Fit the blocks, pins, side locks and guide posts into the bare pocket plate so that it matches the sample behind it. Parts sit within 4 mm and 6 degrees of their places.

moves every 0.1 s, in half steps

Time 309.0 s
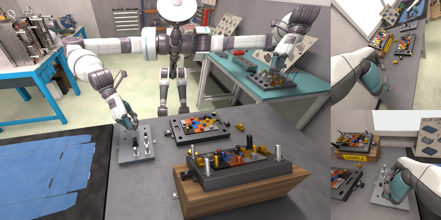C540 R465623372552585507510502401000t524544633i527572635m508551583e362572484 L628582417500600499557500582010t524463633i526420636m508446593e690578528

R468520494504518469500
R467522490502520468500
R468524487501520466500
R470526485501520466500
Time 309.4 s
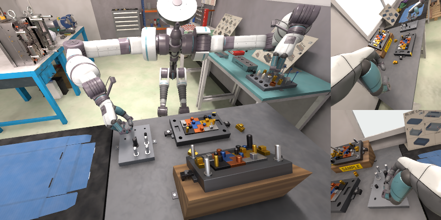C540 R459627369573568499495504400000t524544633i527572635m508551583e358578491 L628582417500600499557500582010t524463633i526420636m508446593e690578528

R471526482500518468500
R472524480498518469500
R475520481497516472500e494518513
R479518482496514476500e495516510
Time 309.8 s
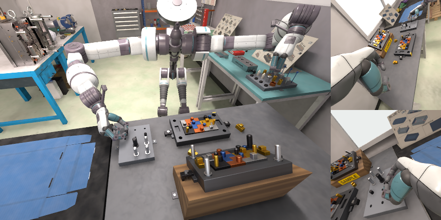C540 R454631365585551489484505401000t524544633i527572635m508551583e356583495 L628582417500600499557500582010t524463633i526420636m508446593e690578528

R484512484498512482500
R490510489498508488500
R494504494497506492500
R497502497
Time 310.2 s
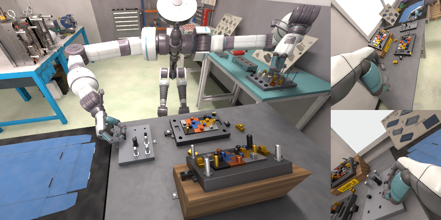C540 R452633362588544483479505402000t524544633i527572635m508551583e356586496 L628582417500600499557500582010t524463633i526420636m508446593e690578528

hold
hold
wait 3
R501506502
R499508503501500502500
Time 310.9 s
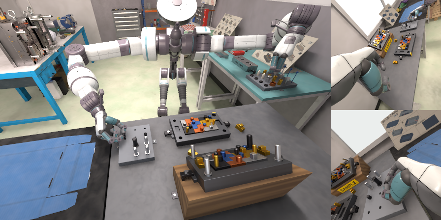C540 R452633362588544483478505402000t524544633i527572635m508551583e356586496 L628582417500600499557500582010t524463633i526420636m508446593e690578528

R498508501
R500502500
hold
hold
